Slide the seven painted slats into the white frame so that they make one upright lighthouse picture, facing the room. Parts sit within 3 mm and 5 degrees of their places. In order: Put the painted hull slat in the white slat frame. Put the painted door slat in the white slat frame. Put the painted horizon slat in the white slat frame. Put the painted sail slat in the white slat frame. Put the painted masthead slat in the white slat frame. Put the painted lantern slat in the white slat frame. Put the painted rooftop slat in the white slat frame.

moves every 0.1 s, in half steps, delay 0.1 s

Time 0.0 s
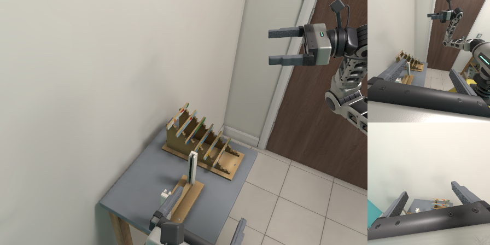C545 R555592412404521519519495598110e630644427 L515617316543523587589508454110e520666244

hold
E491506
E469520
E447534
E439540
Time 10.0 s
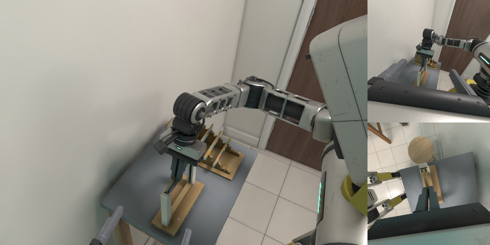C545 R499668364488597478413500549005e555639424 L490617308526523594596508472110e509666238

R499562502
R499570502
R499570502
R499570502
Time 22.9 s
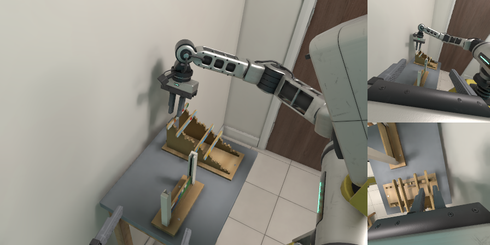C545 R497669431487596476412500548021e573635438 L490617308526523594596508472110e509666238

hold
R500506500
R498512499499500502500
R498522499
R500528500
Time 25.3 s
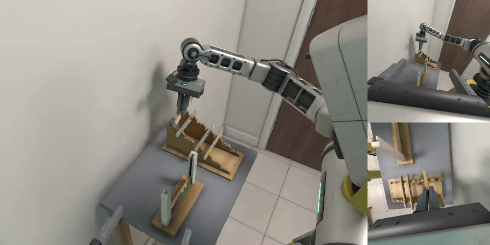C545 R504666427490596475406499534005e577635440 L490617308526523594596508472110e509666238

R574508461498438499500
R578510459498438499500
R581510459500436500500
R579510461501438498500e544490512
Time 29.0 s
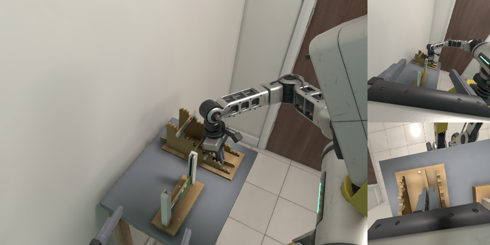C545 R539705410525596487456499410005e593647442 L490617308526523594596508472110e509666238

hold
hold
hold
R512498494501502498500
R528496487
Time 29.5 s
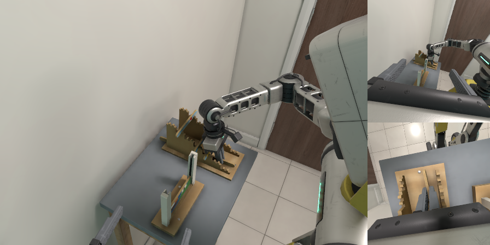C545 R539705410525596487456500410005e592646442 L490617308526523594596508472110e509666238

R549492480500504500500
R562486473500506500500
R561472471500506500500
R547454476498506499500
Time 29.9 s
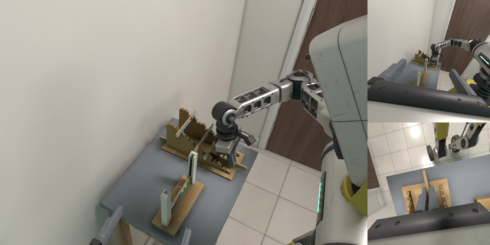C545 R549703406525596487454500411005e600644444 L490617308526523594596508472110e509666238

R525428481
R504408485
R484404482501508498500
R470410477501518498500
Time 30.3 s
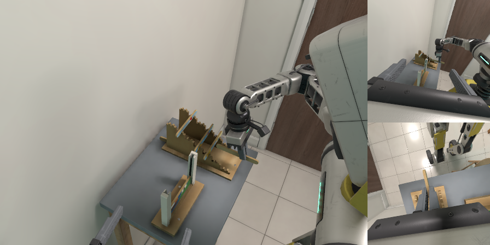C545 R554685401524596486450500413005e604639445 L490617308526523594596508472110e509666238

R455420467498536499500
R444432461498554499500e445484495
R438438456500562500500e441482491
R432442454499564502500e439480487
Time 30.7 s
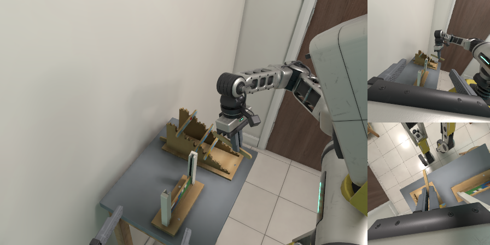C545 R544669393520596479426501433005e592636444 L490616308526523594596508472110e509666238

R429446452499564502500
R427450453500564500500
R424460451500562500500
R420470450500562500500
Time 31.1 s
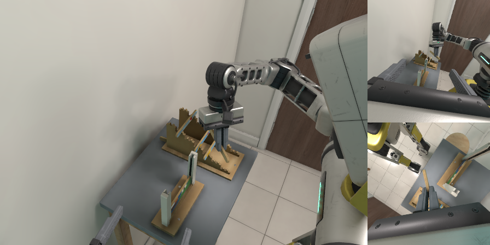C545 R531658384509596473405501469005e578632441 L490617308526523594596508472110e509666238

R417482447502564501500
R415492446500564503500
R417500450500564503500
R425506456500560500500
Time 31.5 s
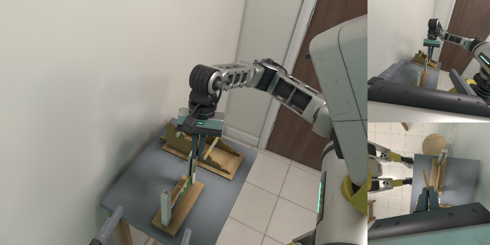C545 R511654371494596473403501522005e564628433 L490617308526523594596508472110e509666238

R442514464499542502500
R459524475500524503500
R479532488502512501500
R492530497
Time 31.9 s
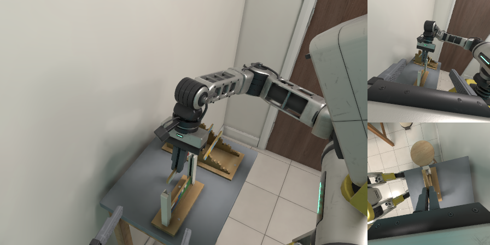C545 R499657364487596475412500548005e555627426 L490617308526523594596508472110e509666238

R500518500
hold
hold
hold
R502508501
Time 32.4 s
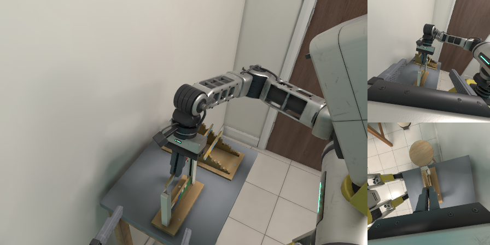C545 R499661364486596476413500549005e555629426 L490617308526523594596508472110e509666238

R502518501500498500500
R502526501
R502530501
R500532500
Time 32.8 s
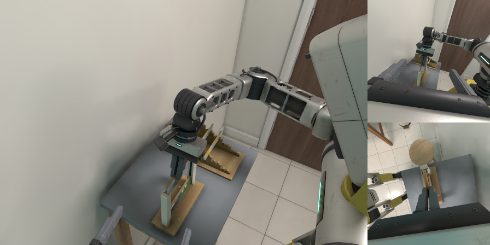C545 R499664364487596476412500548005e556631426 L490617308526523594596508472110e509666238

R500534500
R500546500
R500558500
R500566500
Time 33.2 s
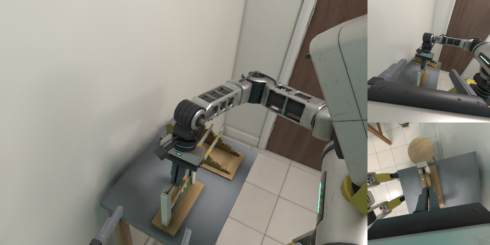C545 R499674364487596476412500548005e557635427 L490617308526523594596508472110e509666238

R500566500
R500554500
R500542500
R499528502
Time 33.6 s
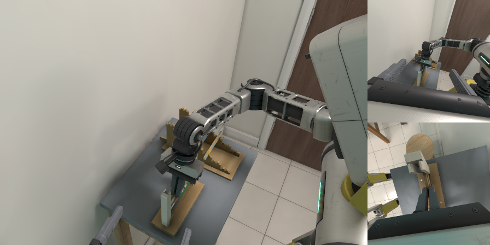C545 R499687364487596476412500548005e558642427 L490617308526523594596508472110e509666238

R500520500
R500510500
hold
hold
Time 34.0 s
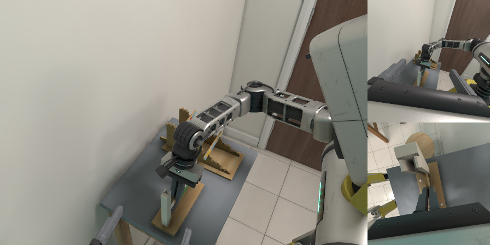C545 R499691364487596476412500548005e559644426 L490617308526523594596508472110e509666238

R500500500500500500516
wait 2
R500500500
R500498500
R500486500
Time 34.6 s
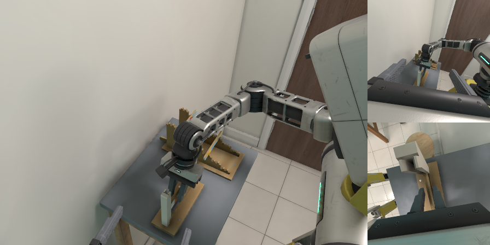C545 R499691364487596476412500548021e559644426 L490617308526523594596508472110e509666238

R500470500
R500442500
R499420502
R497406510
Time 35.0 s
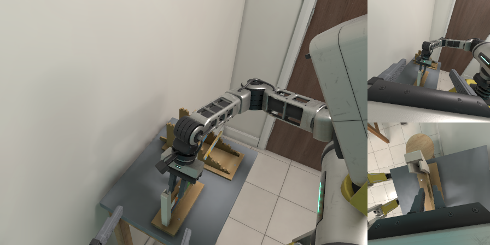C545 R499684364487596476412500548021e558641427 L490617308526523594596508472110e509666238

R496408525501496498500
R494426546504478498500
R491450564507458498500
R487472581510442497500
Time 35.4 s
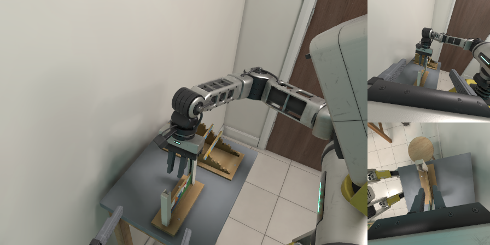C545 R498666368488596476411500545021e557631428 L490617308526523594596508472110e509666238

R485486593512432497500
R485494600514428498500
R484498604513430500500e499476502
R483502606513432503500e503466502 Le501498498
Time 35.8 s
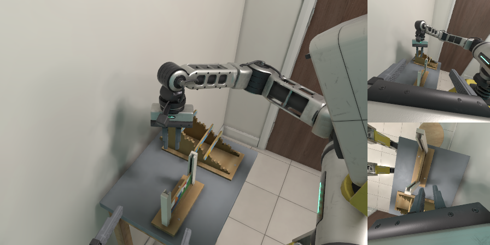C545 R495660386499598481400500502021e557627428 L490617308526523594596508472110e509666238

R482502608512432504500e506468502
R480502609512432507500
R479502608512432507500
R479514598511428509500
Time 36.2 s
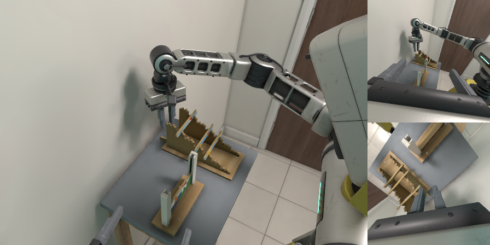C545 R491661413505600492415500447021e558621428 L490617308526523594596508472110e509666238

R480530586510430510500
R484550569507452508500
R489568550505476504500
R492580527
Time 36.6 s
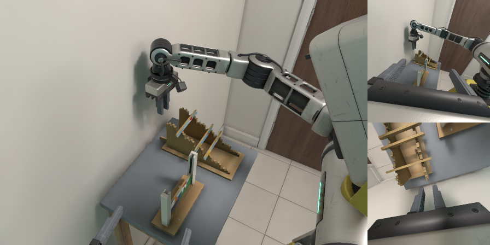C545 R487666432501600499448499414021e558622428 L490617308526523594596508472110e509666238

R495586509
R498586503
R502582501
R500562500
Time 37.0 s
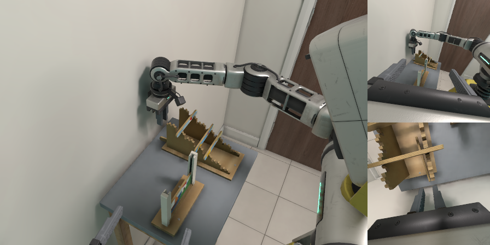C545 R486685436501600500452500413021e557630428 L490617308526523594596508472110e509666238

R500538500
R500518500
hold
R500500500
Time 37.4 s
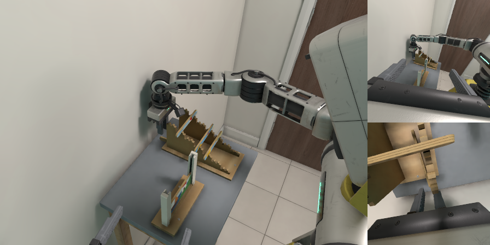C545 R486694436501600500452500413021e557635427 L490617308526523594596508472110e509666238

hold
hold
R500506500
R500514500
R501524498
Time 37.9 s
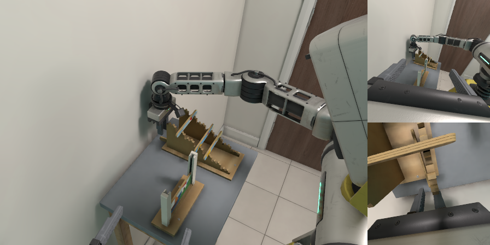C545 R486695436500600500451500413021e557635427 L490617308526523594596508472110e509666238

R502532497
R501536498499500502500
R501534498
R501528498
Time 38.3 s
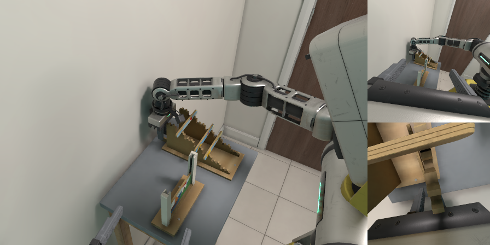C545 R486702435500600500451500413021e557638427 L490617308526523594596508472110e509666238

R501518498
hold
hold
R500500500500500500479
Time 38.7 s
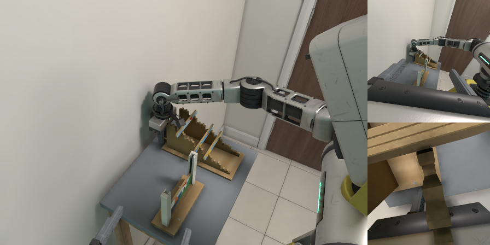C545 R487706435500600500451500413021e557640426 L490617308526523594596508472110e509666238

hold
hold
hold
R499500502
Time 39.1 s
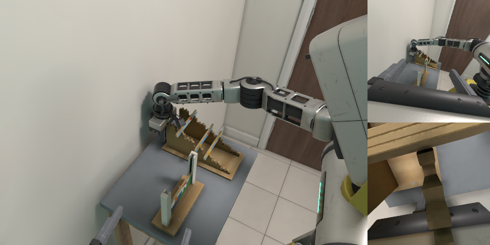C545 R487706435500600500451500413005e558640426 L490617308526523594596508472110e509666238

R495500503
R491500505
R489500504
R491500505
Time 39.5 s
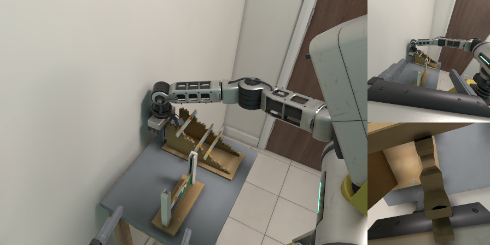C545 R486706436500600499452499413005e556640425 L490617308526523594596508472110e509666238

R495500503
R497500500500500500510
hold
hold
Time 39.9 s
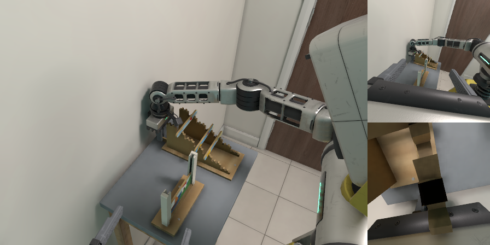C545 R484706436500600500452500413015e554640423 L490617308526523594596508472110e509666238

hold
R502500501
R506500499
R509498495
R511498493
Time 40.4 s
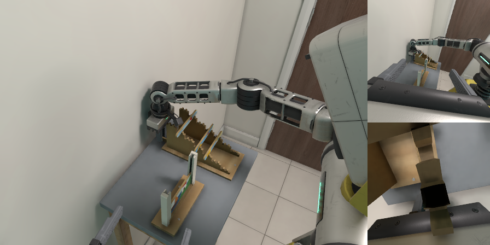C545 R485706436500600500451500413015e555640424 L490617308526523594596508472110e509666238

R509498495
R507500498
hold
hold
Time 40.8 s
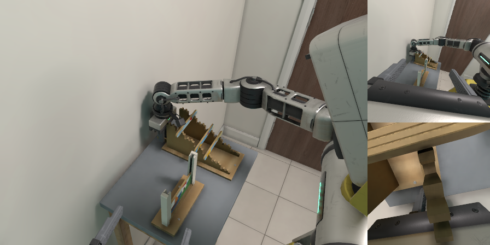C545 R487705435500600500451500413015e557640426 L490617308526523594596508472110e509666238

R500500500500500500485
hold
hold
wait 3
R499486502
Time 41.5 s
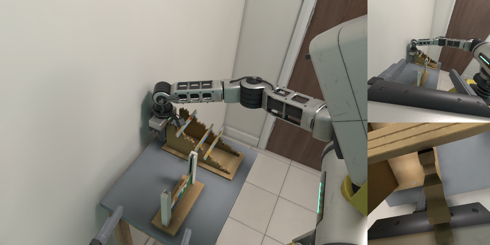C545 R487705435500600500451500413005e558640426 L490617308526523594596508472110e509666238

R497470500
R498454503
R495444506502500504500
R493440512512500520500
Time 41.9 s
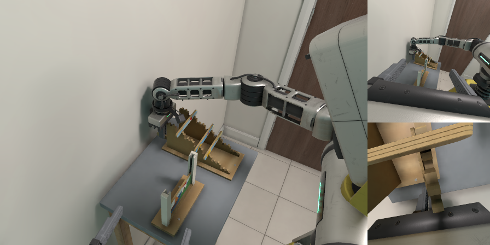C545 R486701435500600500452500412005e558637427 L490617308526523594596508472110e509666238

R492440517522500537500
R492434519527500549500
R490416523531500558500
R488402521533500559500
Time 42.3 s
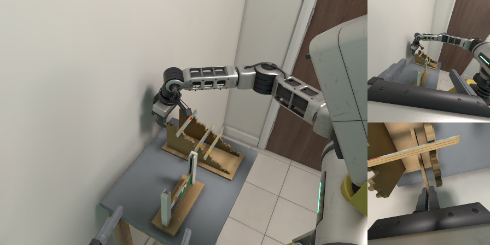C545 R484686439475596514451500413005e570632437 L490617308526523594596508472110e509666238

R492396517527498549500
R494398511518498535500
R498404506509500517500
R502418494502502501500
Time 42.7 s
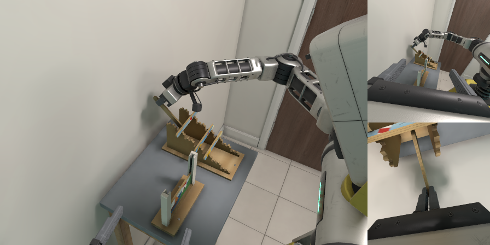C545 R483663443443576531452500412005e584628443 L490617308526523594596508472110e509666238

R510444475496508492500
R517468460488518483500
R524488450475534467500
R531500441465544457500
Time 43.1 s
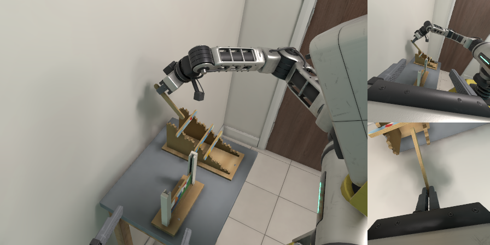C545 R485650438448579533446499416005e581622442 L490617308526523594596508472110e509666238

R536506429461548456500
R537508420457550461500
R536508416453548466500e460484473
R534506412459552475500e484474485
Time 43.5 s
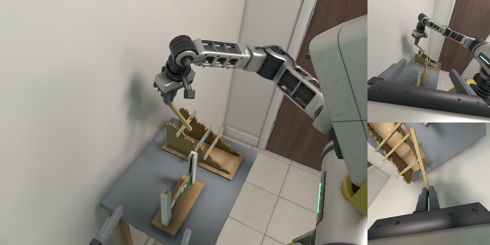C545 R492651423485597518420499441005e566618434 L490617308526523594596508472110e509666238

R530504409476564489500e493480492
R532506408490572497500e500488497
R531506405496574499500e494496495
R530504407498576499500e487496490
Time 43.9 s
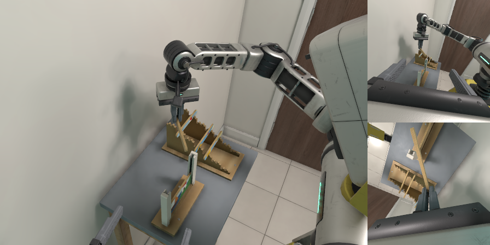C545 R499652406499600501403500477005e564614432 L490617308526523594596508472110e509666238

R530506409498576499500
R526512421500568500500
R520522442500548500500
R512530466497528500500
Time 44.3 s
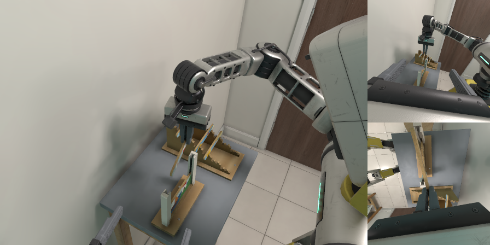C545 R506654384500600501407500537005e560613429 L490617308526523594596508472110e509666238

R504532485
R500526497500502500500
hold
hold
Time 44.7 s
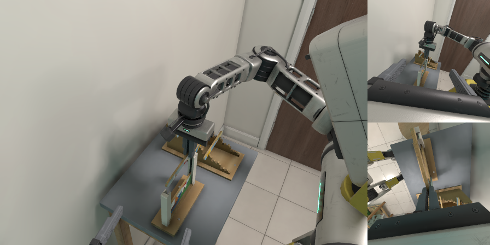C545 R508659380500600500412500548005e559615429 L490617308526523594596508472110e509666238

hold
R500508500
R502516501499500502500
R500524503
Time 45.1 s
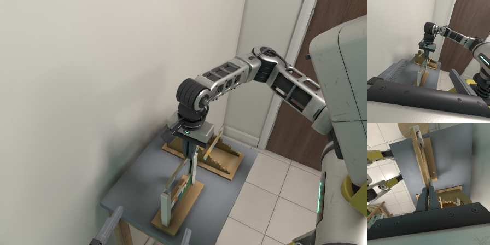C545 R508661380500600500412500548005e559616429 L490617308526523594596508472110e509666238

R499526502
R500528500
R500532500
R500542500
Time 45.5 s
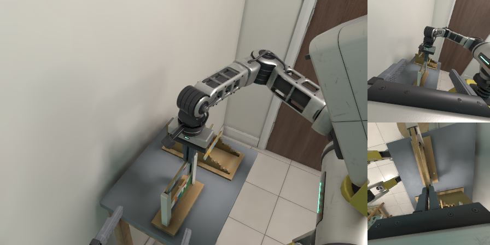C545 R508667380499600500412500548005e560619430 L490617308526523594596508472110e509666238

R500550500
R500556500
R500554500
R500542500
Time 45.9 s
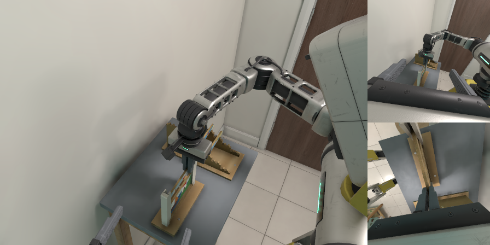C545 R508677380500600500412500548005e560624430 L490617308526523594596508472110e509666238

R499530502
R500522500504502498500
R500516500
R500510500503500500500
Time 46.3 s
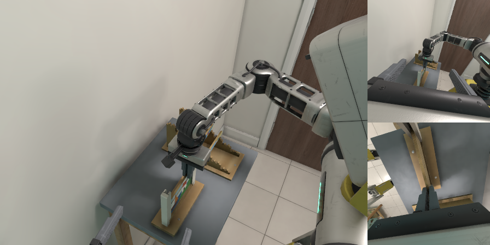C545 R508685380500600501413500549005e559627430 L490617308526523594596508472110e509666238

hold
R502502501501500498500
hold
R499500502501500498516
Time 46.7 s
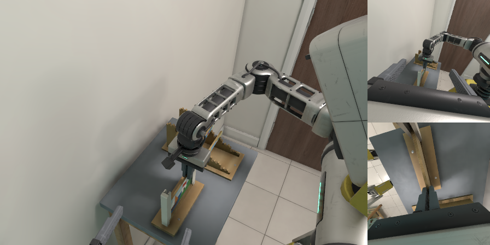C545 R508685380500600501413499549005e559628430 L490617308526523594596508472110e509666238

hold
hold
hold
hold
hold
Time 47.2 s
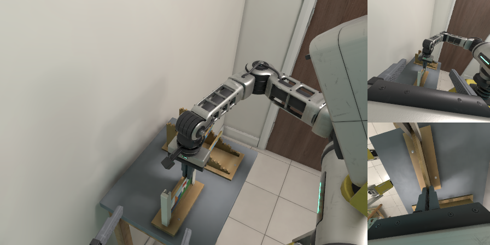C545 R508685380501600501413500548005e559628430 L490617308526523594596508472110e509666238

hold
hold
hold
R500488500
R501472498
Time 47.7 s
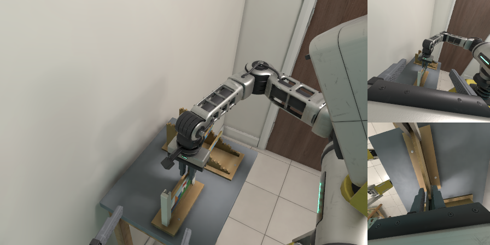C545 R508685380501600502413500549021e559628429 L490617308526523594596508472110e509666238

R501448498
R500428500
R500414500e498454496
R498412503e501450496
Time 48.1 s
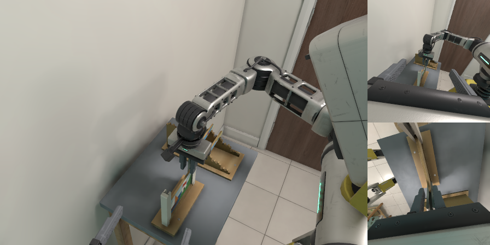C545 R508675380500600502413500549021e559623429 L490617308526523594596508472110e509666238

R498426519497500500500
R496446540493500502500
R497466566487500507500
R494484585480500512500
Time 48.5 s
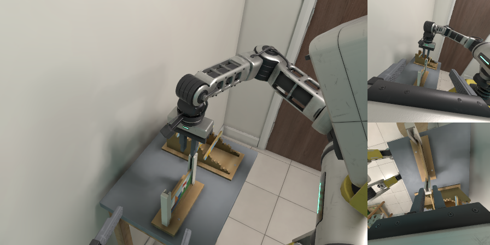C545 R507660383500600500413500548021e562615431 L490617308526523594596508472110e509666238

R494496592477500513500
R494500595479500511500
R494506592477500513500
R494514589476500514500
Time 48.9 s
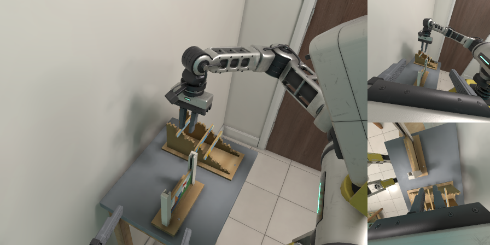C545 R506656404491598483413500548021e576619439 L490617308526523594596508472110e509666238

R495528580479500511500
R496540570483500509500
R496554553
R499562537
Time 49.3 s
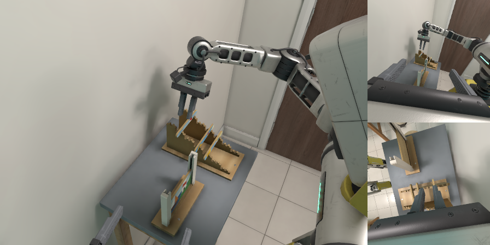C545 R505661420483594469412501548021e585625443 L490617308526523594596508472110e509666238

R501552518
R501534508
R502516501
hold
